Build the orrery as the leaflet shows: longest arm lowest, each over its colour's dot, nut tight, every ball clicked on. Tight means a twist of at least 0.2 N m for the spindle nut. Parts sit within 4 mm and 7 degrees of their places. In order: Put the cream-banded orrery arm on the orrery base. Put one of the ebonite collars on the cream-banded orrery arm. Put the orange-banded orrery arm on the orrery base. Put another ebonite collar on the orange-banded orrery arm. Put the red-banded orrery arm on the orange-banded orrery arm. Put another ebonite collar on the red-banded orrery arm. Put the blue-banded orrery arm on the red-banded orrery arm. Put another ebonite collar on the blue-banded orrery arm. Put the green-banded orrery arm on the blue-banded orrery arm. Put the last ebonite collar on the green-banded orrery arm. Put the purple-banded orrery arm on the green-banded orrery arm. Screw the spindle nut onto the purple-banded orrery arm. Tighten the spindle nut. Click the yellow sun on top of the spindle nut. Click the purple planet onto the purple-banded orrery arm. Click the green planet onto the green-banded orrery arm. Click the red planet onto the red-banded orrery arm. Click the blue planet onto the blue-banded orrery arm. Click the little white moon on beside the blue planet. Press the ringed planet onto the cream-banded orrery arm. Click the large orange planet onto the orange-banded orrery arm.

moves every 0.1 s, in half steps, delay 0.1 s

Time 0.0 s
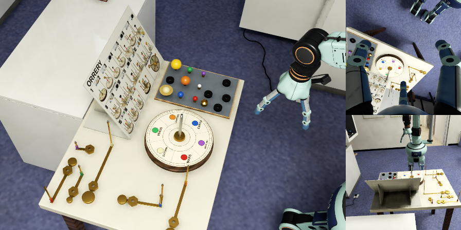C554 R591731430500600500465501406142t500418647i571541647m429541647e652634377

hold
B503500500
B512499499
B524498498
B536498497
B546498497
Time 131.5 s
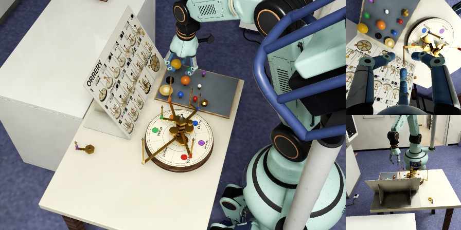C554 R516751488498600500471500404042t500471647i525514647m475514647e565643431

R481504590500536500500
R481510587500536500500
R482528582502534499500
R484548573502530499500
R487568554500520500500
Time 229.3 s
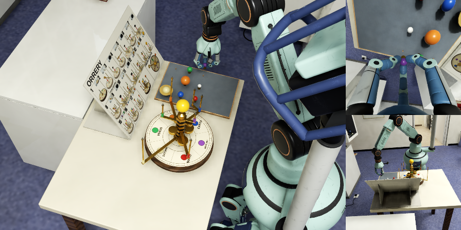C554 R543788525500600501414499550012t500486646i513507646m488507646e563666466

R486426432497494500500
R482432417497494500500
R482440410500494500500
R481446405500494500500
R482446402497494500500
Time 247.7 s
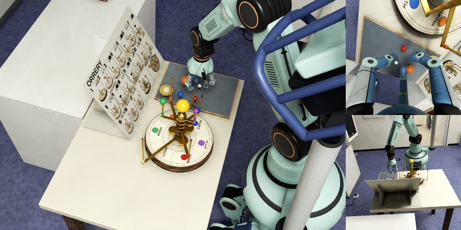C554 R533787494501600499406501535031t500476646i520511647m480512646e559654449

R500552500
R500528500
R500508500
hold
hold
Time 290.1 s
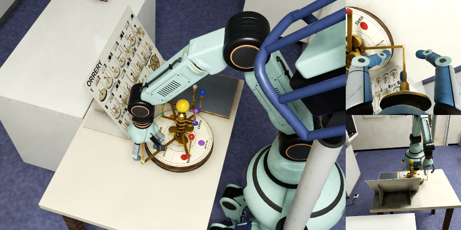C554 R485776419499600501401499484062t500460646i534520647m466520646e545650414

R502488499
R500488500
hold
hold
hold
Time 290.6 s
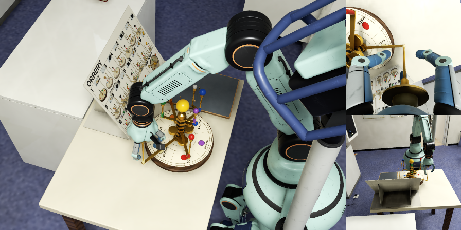C554 R485774419500600501401500484062t500460646i534520647m466520646e546649413

R500478500
R502456499
R502434499
R500418500
R500412500
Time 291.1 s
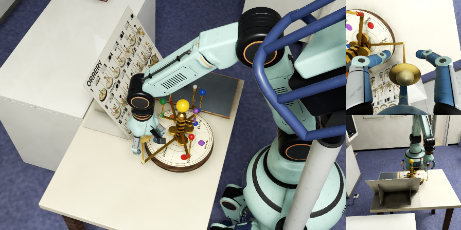C554 R485763419499600501401500484062t500460646i534520647m466520646e551646413

R501414502
R505416514
R512422533t500505500i496497500m504498500
R524448561
R533474584i496497500m504498500
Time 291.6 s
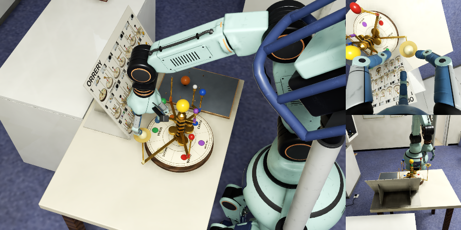C554 R487741425499600501401499484058t500463646i532518647m468519646e564640412

R539500595t500500501i499500500m500499500
R539516600t500503499i496498499m504497499
R539522600t500503500i498499500m502499500
R539524600t500503499i496498499m504498499
R542524603t500501501i500500501m500500501
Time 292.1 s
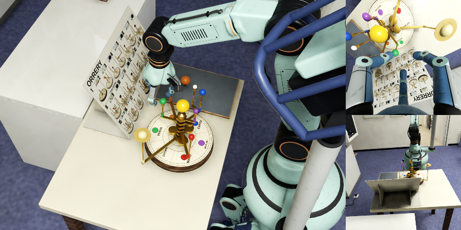C554 R498742451500600500401500484048t500467646i528516646m472516646e568639416

R540524601t500502499i497498499m503498499
R540524601t500499500i501500500m499501500
R539524603t500500501m499500500
R538524601t500499501i502501501
R539524600
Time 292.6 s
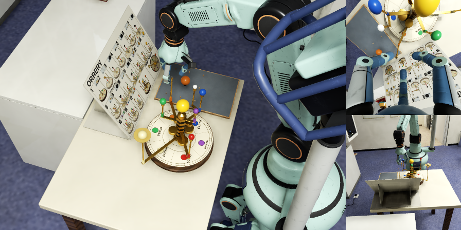C554 R509748478500600500401500484047t500468647i527515646m473516646e565642426

R539524600
R539526600
R539534600
R536544592
R529562575
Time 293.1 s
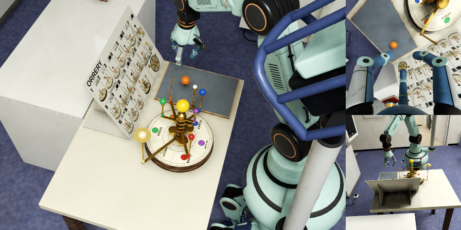C554 R519756505500600500401500484048t500468647i528516647m472515646e562648441

R520578555
R510588532
R505592514
R501592504
R501590502
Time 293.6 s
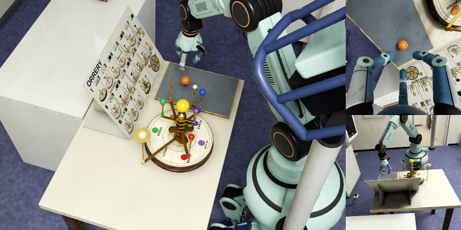C554 R523778516500600500401500484048t500468647i528516647m472515646e557659455

R500576500
R499558498
R499532498
hold
hold
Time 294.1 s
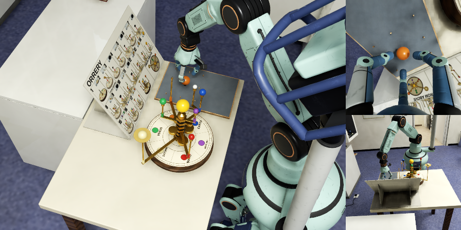C554 R523793516500600500401500484048t500468647i528516647m472515646e553668462

hold
R502512499
R504526499498500501500
R504534499
R502534499
R500526500
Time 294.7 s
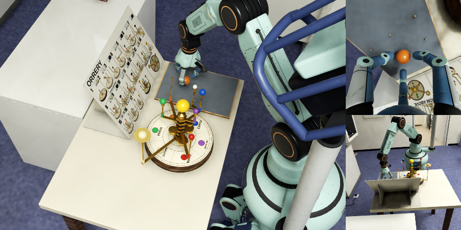C554 R524798515500600500401500484048t500468647i528516647m472515646e552670464

R500514500
hold
hold
Rt500507500i494497500m504498501
Rt500512500i489494500m510495501
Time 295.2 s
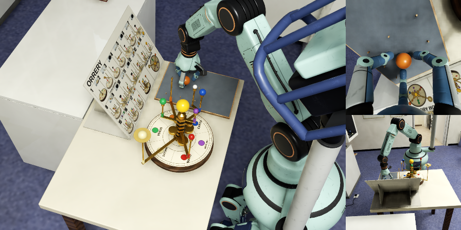C554 R524801515500600500401500484048t500468647i528516647m472515646e551672465

Rm510495500
Rt500504498i494497498m506497498
Rt500508496i488493494m511494494
Rt500514493i481489489m518490490
hold
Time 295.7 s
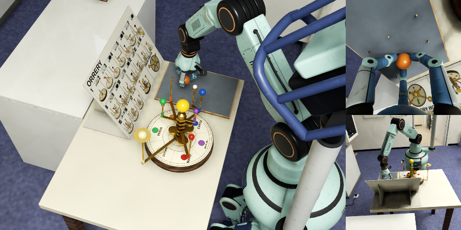C554 R524801515500600500401500484033t500476646i521512647m478512646e551672465

hold
R500484500t500514494
R500466500m517490491
R499446498
R498436494
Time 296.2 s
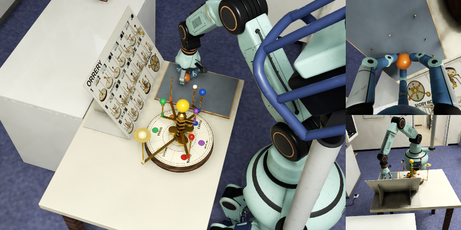C554 R524796515500600500401500484032t500477646i521512646m478512646e552670464

R495432489
R491432484
R487424475
R479414464
R473412453
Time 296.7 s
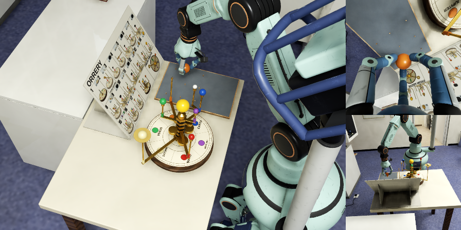C554 R521777511499600500401500484032t500477646i521512646m478512646e556659454

R469416443
R466418438
R466422438
R465422437
R465430437
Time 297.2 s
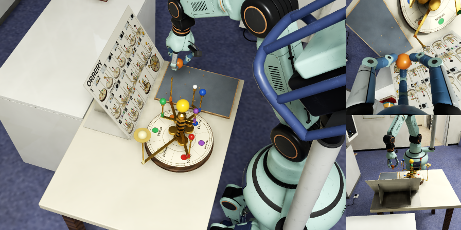C554 R513754495500600501401500484032t500477646i521512646m478512646e561648438

R471462449
R480494465498500501500
R490506485
R497502495
hold
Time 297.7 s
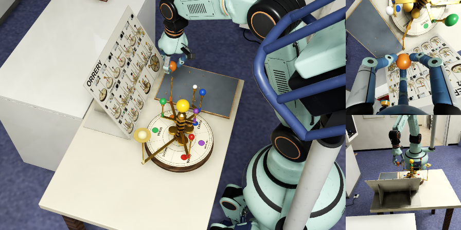C554 R507747485499600500401499484032t500477646i521512646m478512646e563644430

hold
hold
R502504499
R505508497
R505508497
R505508497
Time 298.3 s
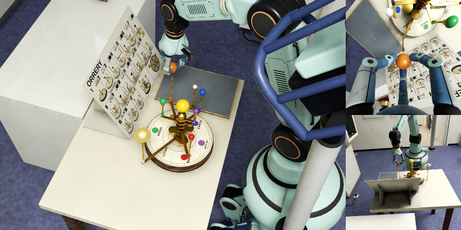C554 R508748484499600500401499484032t500477646i521512646m478512646e563644430

R504508495
R504508495
R503510498
R502512499
R500512500
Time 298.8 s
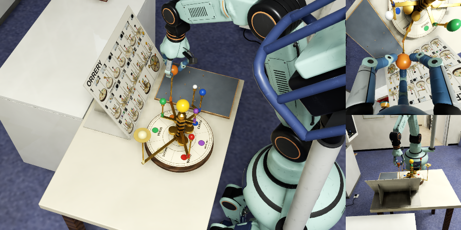C554 R509751483499600500401499484032t500477646i521512646m478512646e563644430

R498510501
R500506500
hold
Ri483489491m517491492
hold
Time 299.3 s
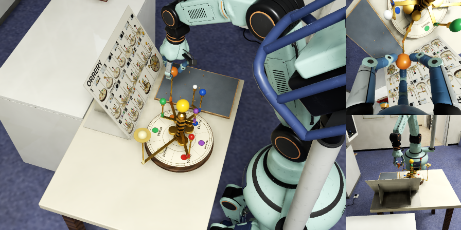C554 R509753483499600500401499484032t500477646i521512646m478512646e562644431

R500502500t500517492i479487488m521489489
R500506500t500526485i468481477m532482478
R500512500t500529483i466480473m534480475
R500514500i465479473m534480475
R500518500
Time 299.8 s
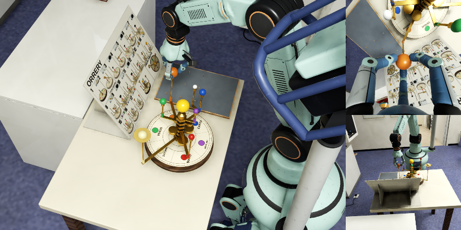C554 R509754483499600500401499484030t500478645i520511646m479512645e562644431

hold
Ri465480474m535480475
R500504500
R500496500
R500496500
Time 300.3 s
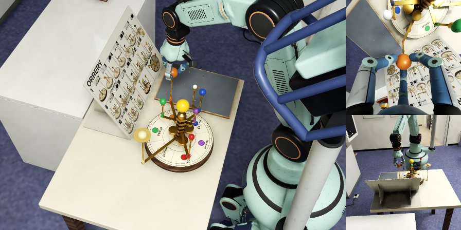C554 R509754483499600500401499484030t500478645i520511646m479512645e562645431

R500496500
hold
hold
R500500500
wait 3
Rt500518492i477487487m523487488
R500496500t500503499i496497499m504497499
Rt500498500i501501500m499501500
Rt500497500i503502500m497502500
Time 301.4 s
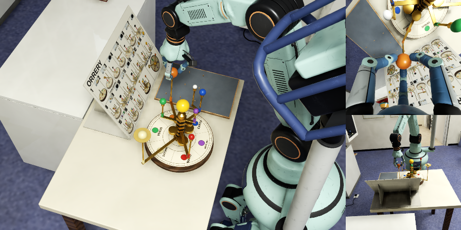C554 R509753483499600500401499484033t500476646i522512647m478512646e562644431

R500498500t500497499i503502499m497502499
hold
Rt500498500i502502500m498501500
Rt500497501i502502501
Rm499501501
Rt500498501m499501501
R500494500
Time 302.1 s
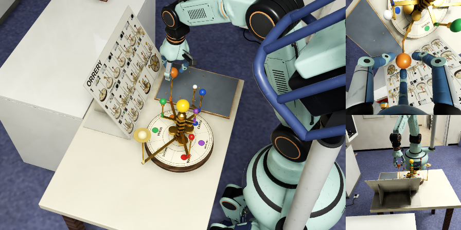C554 R509753483499600500401499484043t500470646i526515647m474515646e562644431

R500478500t500499500m499500500
R501458502t500499500
R500440503
R499430508
R494426519
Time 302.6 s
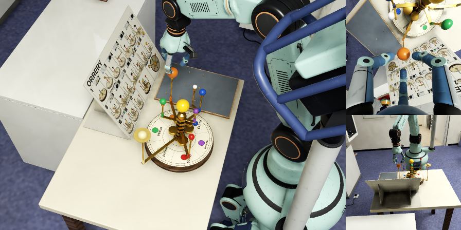C554 R509743484499600500401499484045t500469646i526515647m473515646e565643428

R493432527
R492444530
R493464527499500498500
R496484515
hold
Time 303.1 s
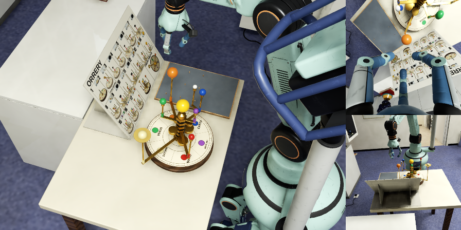C554 R507728491500600500401500484045t500469646i526515647m473515646e565642429

R500500500
hold
hold
hold
hold
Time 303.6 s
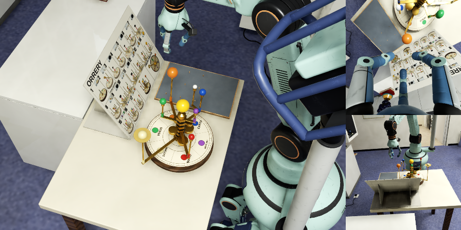C554 R507728491500600500401500484045t500469646i526515647m473515646e565643430

hold
hold
